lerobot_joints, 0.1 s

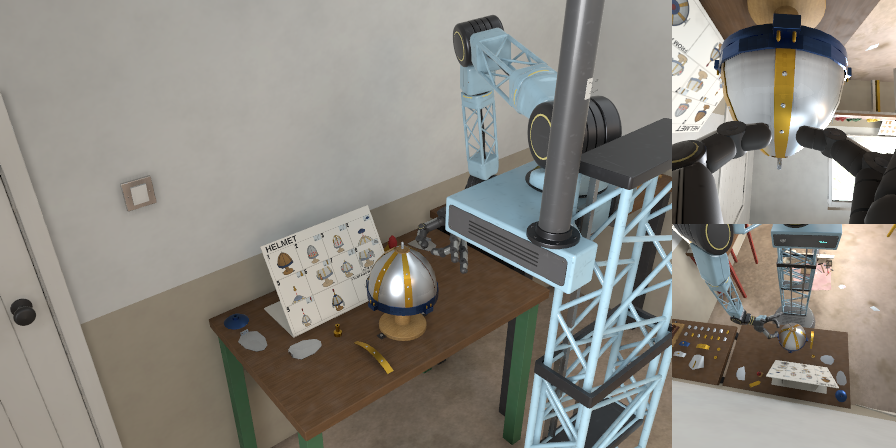R joints 25 76 -9 103 -115 -67 -93, 527 -61 241, 0 85 -52, -100 0 0, 24, tips 0 -25 157, 30 125 157, 0 22 160, -30 121 160. Torso joints 859. Base. Camera -583 1009 1200, 73 -48 -49, -58 -81 -6
{"j1.pos": 24.5, "j2.pos": 75.9, "j3.pos": -8.9, "j4.pos": 102.9, "j5.pos": -115.1, "j6.pos": -67.0, "j7.pos": -92.7, "grip.pos": 16, "thumb_x.pos": 0.0, "thumb_y.pos": -24.8, "thumb_z.pos": 157.3, "index_x.pos": 30.3, "index_y.pos": 124.8, "index_z.pos": 156.8, "middle_x.pos": 0.0, "middle_y.pos": 22.3, "middle_z.pos": 160.0, "ring_x.pos": -30.3, "ring_y.pos": 121.0, "ring_z.pos": 160.3, "t1.pos": 859.3, "forward.pos": 0.0, "left.pos": 0.0, "turn_left.pos": 0.0}

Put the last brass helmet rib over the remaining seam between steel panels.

{"j1.pos": 26.3, "j2.pos": 73.3, "j3.pos": -9.8, "j4.pos": 107.2, "j5.pos": -112.4, "j6.pos": -65.4, "j7.pos": -93.1, "grip.pos": 16, "thumb_x.pos": 0.0, "thumb_y.pos": -25.8, "thumb_z.pos": 157.3, "index_x.pos": 30.3, "index_y.pos": 124.1, "index_z.pos": 156.8, "middle_x.pos": 0.0, "middle_y.pos": 22.4, "middle_z.pos": 160.0, "ring_x.pos": -30.3, "ring_y.pos": 125.6, "ring_z.pos": 155.8, "t1.pos": 859.3, "forward.pos": 0.0, "left.pos": 0.0, "turn_left.pos": 0.0}
